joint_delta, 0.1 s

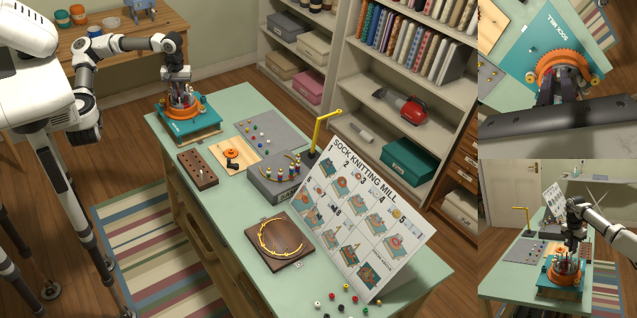R joints -74 105 71 117 67 99 73, 630 86 182, 0 -1 -100, -87 50 -1, 12. Torso joints 547. Base. Camera 179 -1167 1083, 36 62 -69, 86 -50 0

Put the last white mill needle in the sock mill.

R529522489519473489426500
